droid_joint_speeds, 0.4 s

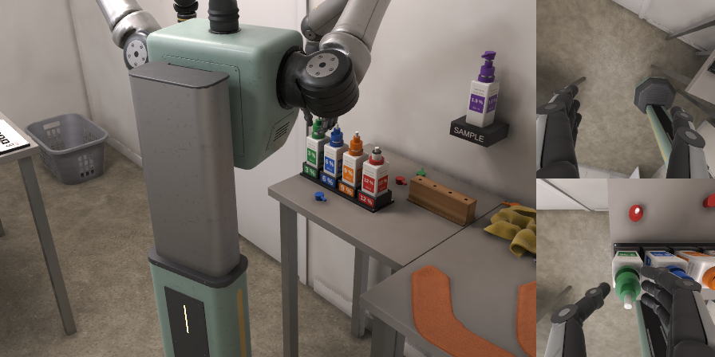R joints 120 0 -130 97 -48 25 -69, 506 11 1024, 0 0 -100, -25 -97 0, 44, tips 0 -31 145, 23 30 146, 0 31 147, -23 30 146. L joints -16 128 15 114 -68 31 -140, 442 428 1157, 0 0 -100, 0 -100 0, 126, tips 0 76 145, 23 -74 147, 0 -74 147, -23 -74 147. Torso joints 812. Base. Camera -917 -717 1720, 74 47 -48, 53 -85 -3

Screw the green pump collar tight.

[0.01, -0.01, -0.02, 0.01, 0.02, 0.01, -1.51, 0.73, 0.000, 0.014, 0.000, 0.000, -0.011, 0.000, 0.000, -0.012, -0.001, 0.000, -0.007, 0.000, 0.00, 0.00, 0.00, 0.00, 0.00, 0.00, 0.00, 0.00, 0.000, 0.000, 0.000, 0.000, 0.000, 0.000, 0.000, 0.000, 0.000, 0.000, 0.000, 0.000, -0.001, 0.000, 0.000, 0.000]
